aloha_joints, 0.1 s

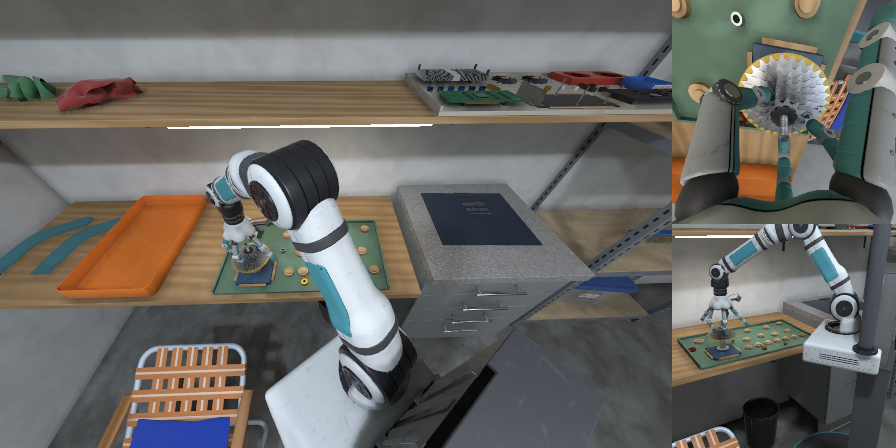R joints -10 26 99 1 55 -91, 598 95 149, 0 1 -100, -18 98 1, 61, tips 0 -39 147, 110 -36 132, 23 31 147, -23 31 147, -112 -36 129. Torso joints 632. Base. Camera 8 139 781, 57 -42 -71, -59 -81 0
[-0.169, 0.452, 1.725, 0.014, 0.961, -1.595, 0.39, 0.000, -0.039, 0.147, 0.110, -0.036, 0.132, 0.023, 0.031, 0.147, -0.023, 0.031, 0.147, -0.112, -0.036, 0.129, 0.632, 0.000, 0.000, 0.000]

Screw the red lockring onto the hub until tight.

[-0.169, 0.445, 1.716, 0.013, 0.978, -1.643, 0.32, 0.000, -0.033, 0.147, 0.113, -0.037, 0.128, 0.020, 0.027, 0.147, -0.020, 0.026, 0.147, -0.112, -0.036, 0.129, 0.632, 0.000, 0.000, 0.000]
